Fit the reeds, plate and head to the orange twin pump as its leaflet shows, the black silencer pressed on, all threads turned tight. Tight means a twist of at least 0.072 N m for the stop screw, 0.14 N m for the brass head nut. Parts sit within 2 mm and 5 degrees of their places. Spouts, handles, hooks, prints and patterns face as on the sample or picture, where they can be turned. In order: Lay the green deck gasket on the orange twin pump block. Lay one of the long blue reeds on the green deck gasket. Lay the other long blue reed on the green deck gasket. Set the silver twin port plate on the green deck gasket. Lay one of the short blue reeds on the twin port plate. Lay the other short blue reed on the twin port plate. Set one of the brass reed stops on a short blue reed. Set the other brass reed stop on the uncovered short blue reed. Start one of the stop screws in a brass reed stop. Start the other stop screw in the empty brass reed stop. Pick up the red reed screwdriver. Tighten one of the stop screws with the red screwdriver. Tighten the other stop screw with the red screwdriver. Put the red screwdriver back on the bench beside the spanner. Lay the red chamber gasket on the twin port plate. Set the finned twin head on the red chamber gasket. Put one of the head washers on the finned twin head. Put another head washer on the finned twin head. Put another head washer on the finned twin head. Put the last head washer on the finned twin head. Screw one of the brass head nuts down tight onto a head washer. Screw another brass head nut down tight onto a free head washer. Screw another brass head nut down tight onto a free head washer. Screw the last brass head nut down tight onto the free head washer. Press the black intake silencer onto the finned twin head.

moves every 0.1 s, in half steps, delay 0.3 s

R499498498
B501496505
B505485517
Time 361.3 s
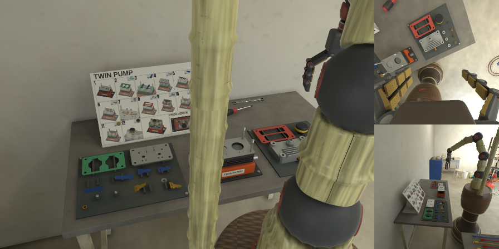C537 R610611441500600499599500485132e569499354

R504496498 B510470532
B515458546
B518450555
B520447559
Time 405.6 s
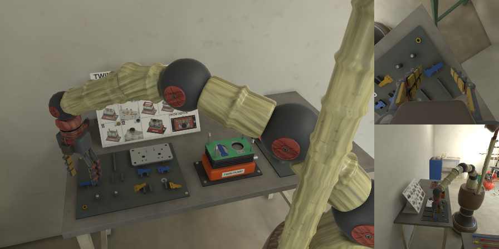C537 R415684425500600500403500526082e503574381

R508504499500458500500
R510508500500478500500
R508506499
hold
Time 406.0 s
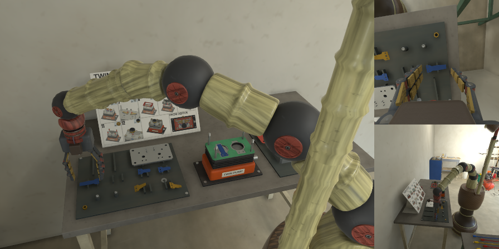C537 R417684426500600500402500481082e504572381

hold
R502494500
hold
hold
R504506497
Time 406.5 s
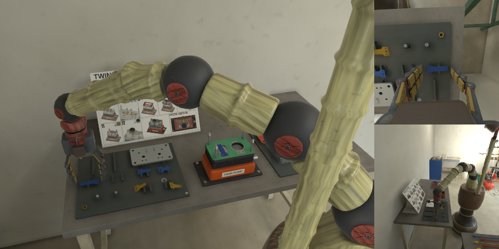C537 R418685426500600500403500475082e504572381

R504514497
R504518497
R504514497
R504508497
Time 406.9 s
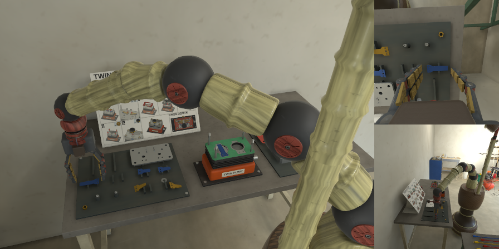C537 R418685426500600500403500476082e504573382

hold
hold
R504496497500500500479
hold
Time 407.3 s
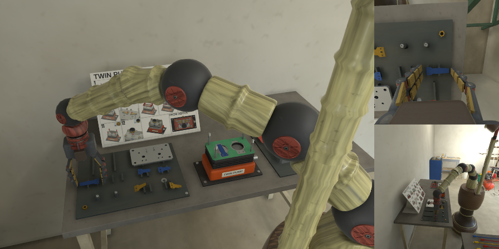C537 R418690426500600500403500476082e503575382

hold
hold
hold
hold
hold
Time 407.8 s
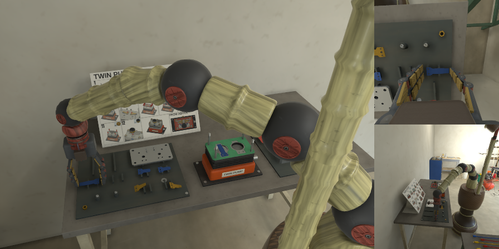C537 R418690426500600500403500476076e503575382

hold
R504496497500500500495
hold
hold
R502496500
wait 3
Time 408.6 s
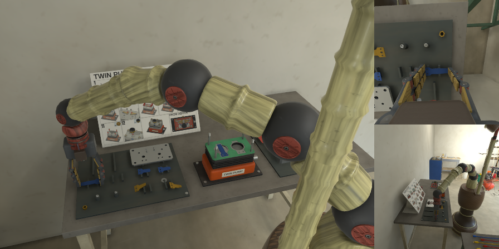C537 R418690425500600500403500476065e503575382

R504484497
R508470499
R525448502500506502500
R545438505500516500500
R571440510500524500500
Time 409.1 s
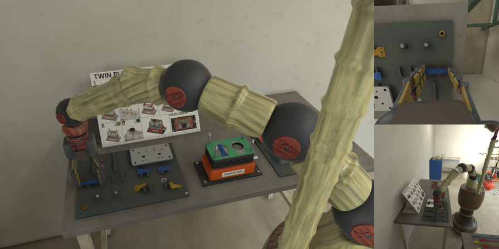C537 R418689426501600500403500476065e503574382

R589454513500530498500
R600464514500534498500
R600466514500536498500
R600464514500536498500
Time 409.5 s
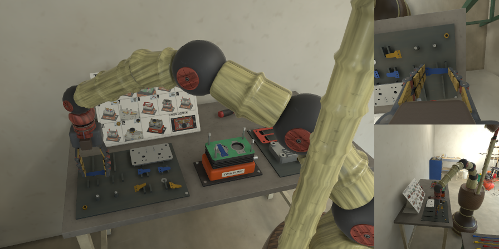C537 R427678427500600500401500486065e511562381

R600464516500534498500
R600464516500534498500
R600464514500534498500
R600464514500534498500
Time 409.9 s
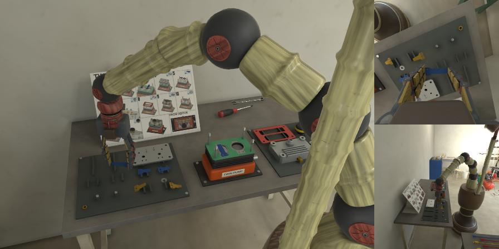C537 R448671430499600500401499512065e525548380

R600464516500536498500
R600464516500536498500
R600464516500534498500
R600464516500534498500
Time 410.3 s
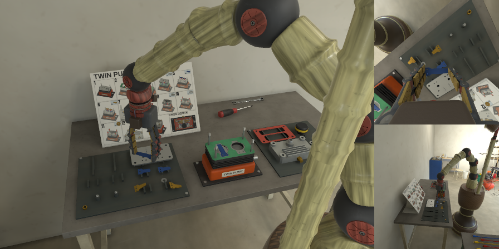C537 R467665433499600500406499534065e540537378

R602464515500534498500
R602466515500534498500
R602470515500536498500
R602474515500536498500
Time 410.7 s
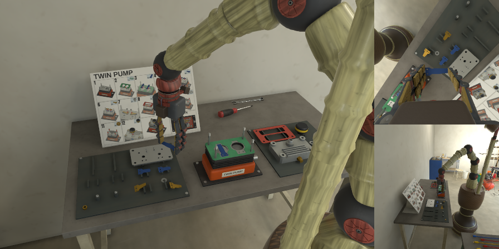C537 R488658437499600500418499557065e554529375

R604478515499534496500
R604484517499534496500
R604490517500536498500
R604496517500536498500
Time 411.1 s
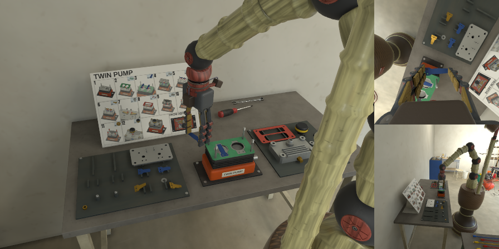C537 R512651440499600500439500579065e566523371

R600502516500534498500
R579516513502526498500
R556532509502518498500
R531544505502510498500
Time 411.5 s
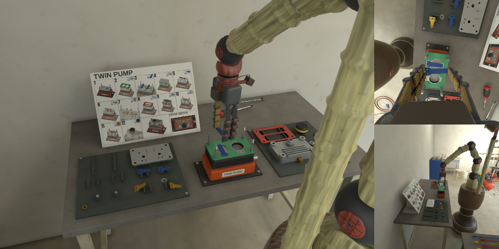C537 R535650444499600499461501592065e576521368

R514548502
R506542499
R504530497
R504512499500500500500
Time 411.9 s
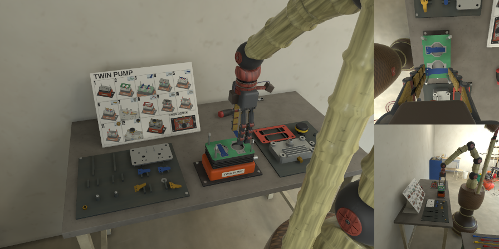C537 R547656446500600499475500597065e578522370

hold
hold
hold
hold
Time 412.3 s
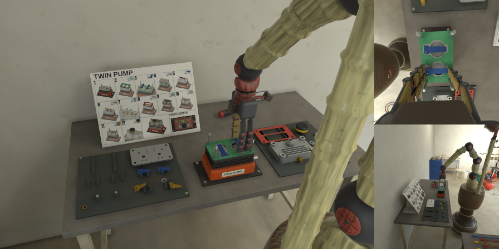C537 R548664446501600500475501597065e577524374

hold
R502498498
R499498496
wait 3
R504498499
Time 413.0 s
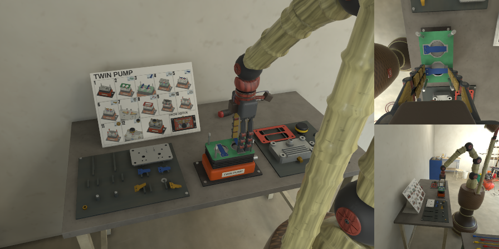C537 R548664446501600499475501597065e577524374

R504502497
R504506497
R504508497
R504506497
R502506498
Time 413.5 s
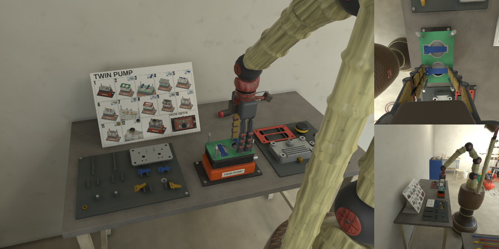C537 R548664446501600499476501597065e577524374

R502504498
hold
hold
R502498498500500500510
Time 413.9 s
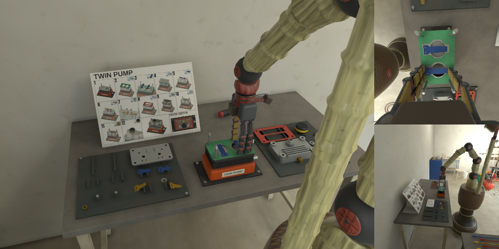C537 R548666446501600499475501597065e576525375

hold
R502496498
hold
hold
hold
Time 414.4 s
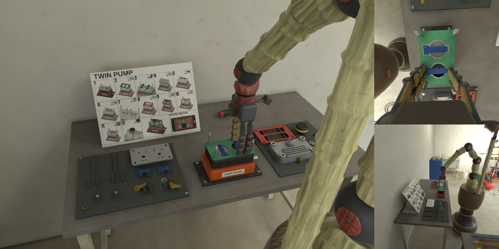C537 R548667446501600500475501597065e576525375

hold
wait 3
R504484499
R502468500
R498442498
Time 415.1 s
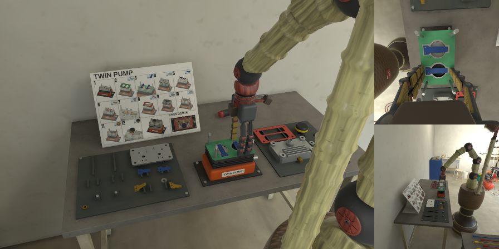C537 R548666446501600499475501597075e576525375

R486426500500500500533
R457432507
R425456514
R404480520
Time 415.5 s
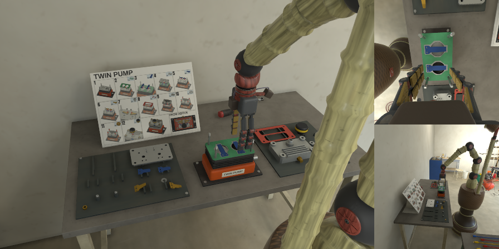C537 R547658446501600500475500597075e578523372

R398500519
R401518516500498502500
R407530515
R411542515
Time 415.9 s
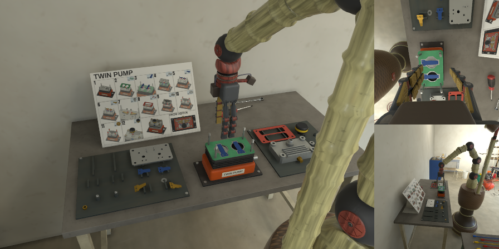C537 R530650449501600499476501597079e573522372

R411548515
R411550515
R411548515
R411548515
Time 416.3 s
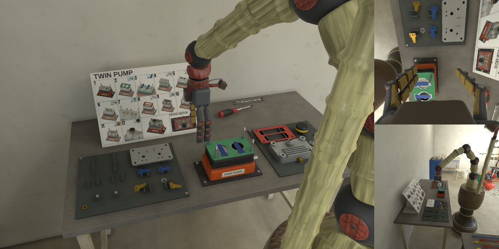C537 R509658453502600499475501597108e561529381

R411548515
R412548517
R412548517
R421548513
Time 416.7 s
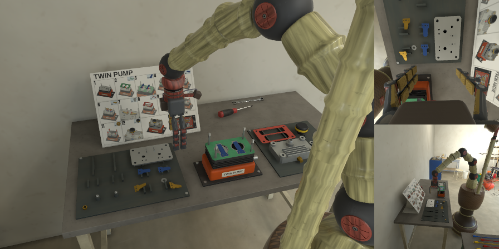C537 R490669457502600499475501597108e547539390

R437546511
R463536506
R486526502
R500512500
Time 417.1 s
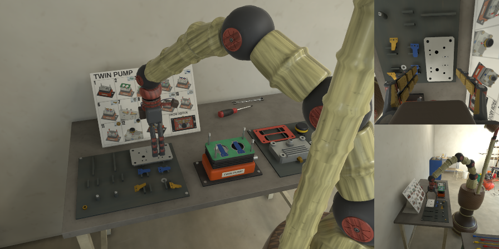C537 R471680460502600499475501597108e534552396

hold
hold
hold
R502504500
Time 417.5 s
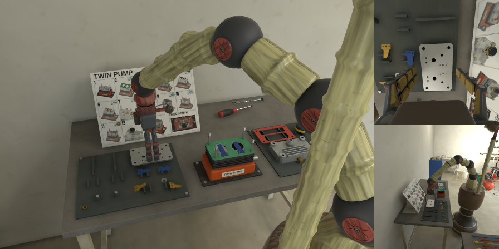C537 R468685461501600499475501597108e530558398

R502510500
R502514500
R502516500
R504514497
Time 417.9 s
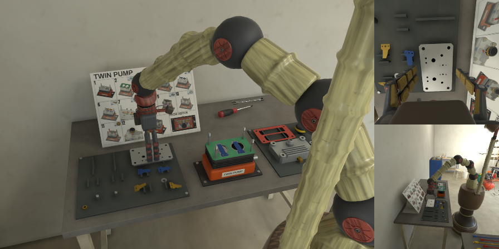C537 R468686461501600500475501597108e530558399

R504510497
hold
hold
R502494500500502502477
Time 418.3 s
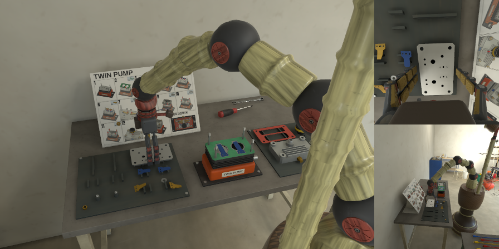C537 R468690461501600499475501597108e529560400

hold
R502496500502500500500
hold
hold
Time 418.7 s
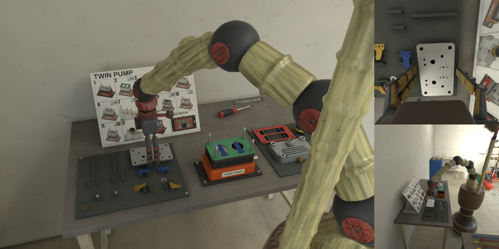C537 R468691461500600500476500597108e529561400

R502496498
hold
hold
hold
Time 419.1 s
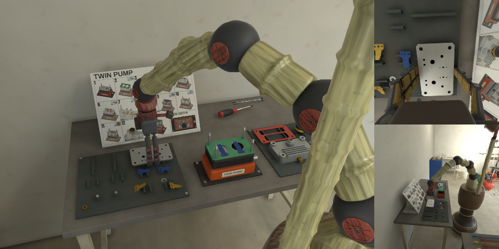C537 R468691461501600500475500597096e529561400

hold
hold
hold
R504484497
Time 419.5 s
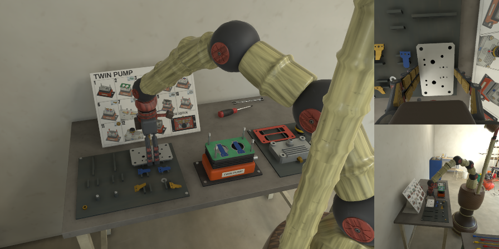C537 R468691461501600500475500597096e529561400

R506466497
R518436497
R535414492
R557402486
R570406482
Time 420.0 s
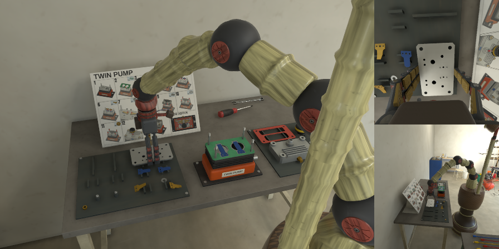C537 R468689461501600500475500597095e530559399

R574412482
R576418481
R582424482
R590430479
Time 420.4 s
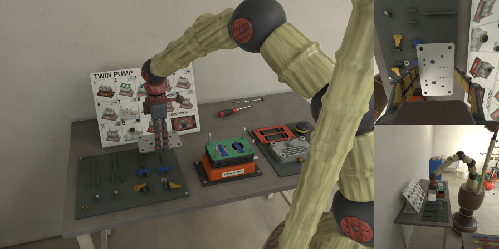C537 R479671459500600501475499597095e540545392

R596442478
R600452477
R603466475
R606474476
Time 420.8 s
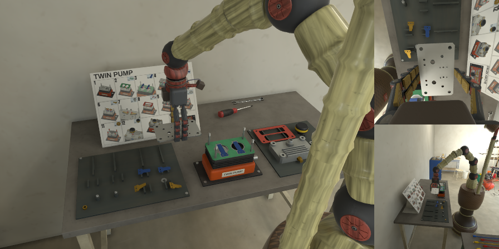C537 R496656455500600501475499597095e554532384

R609484476
R608490476
R596498478
R578506481
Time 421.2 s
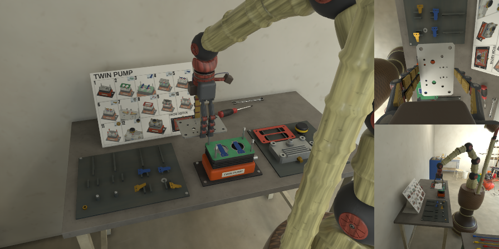C537 R518649450499600501475499597095e567524374

R549516488
R521520494
R506512499
hold
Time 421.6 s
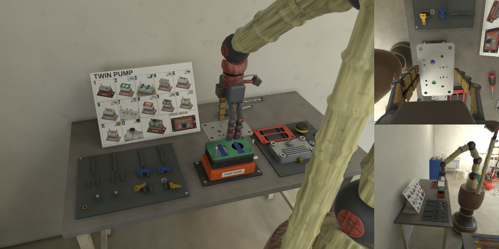C537 R538650445499600501475499597095e577521367

R502492498
hold
hold
hold
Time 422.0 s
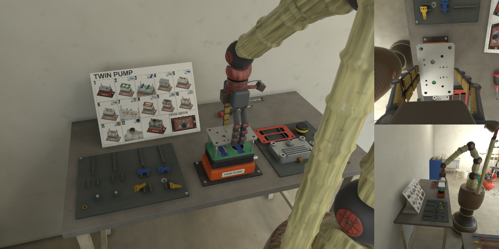C537 R540654445501600500475500597095e577521369

R502496500
R502500500
R502502498
R502502498
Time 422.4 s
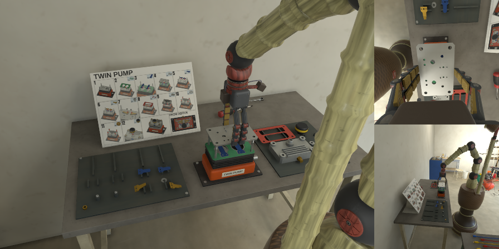C537 R540653445500600500475500597095e577521368

R504504497
R504504497
R502506498
R502504498
